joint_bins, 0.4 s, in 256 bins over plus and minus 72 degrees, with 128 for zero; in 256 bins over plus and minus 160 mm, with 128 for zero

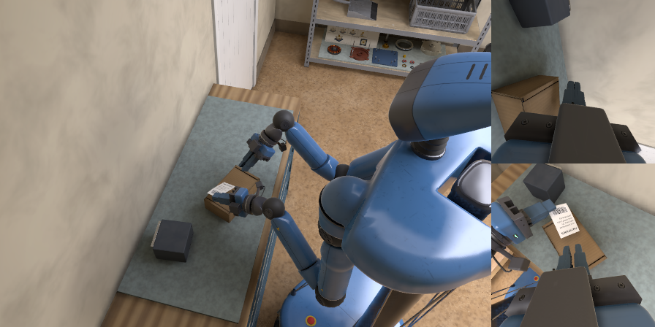R joints -26 30 106 32 -103 -35, 534 132 172, 17 66 -73, 97 -22 3, 10. L joints -4 -13 135 -31 -55 105, 518 280 136, 88 37 -29, 35 -9 93, 0. Torso joints 544. Base. Camera -142 754 1336, 46 -43 -78, -68 -74 0

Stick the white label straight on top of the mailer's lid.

128 128 128 128 128 128 27 106 123 111 65 143 192 1 128 128 128 128
